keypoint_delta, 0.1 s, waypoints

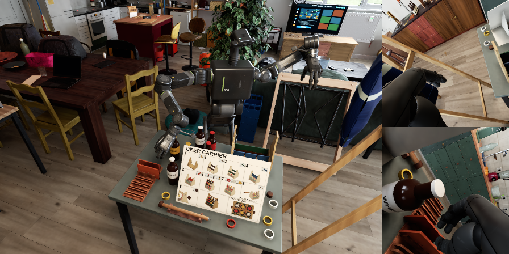R -152 835 894, -44 88 14, -32 0 -95, 12, tips 15 33 124, 24 61 125, 6 61 125, -10 40 66, -22 39 60. L 668 533 1180, 0 100 0, -6 0 100, 96, tips 15 12 123, 24 -105 124, 6 -106 125, -10 -40 66, -21 -39 60. Base. Camera 993, 1 59 81, 100 -1 0

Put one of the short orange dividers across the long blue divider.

R457537469488494503490494511t500500500i500500500m501499500r500500500l500500500 L501500500499500499499501499t500500500i499500500m500500500r500500500l500499499 B500500500
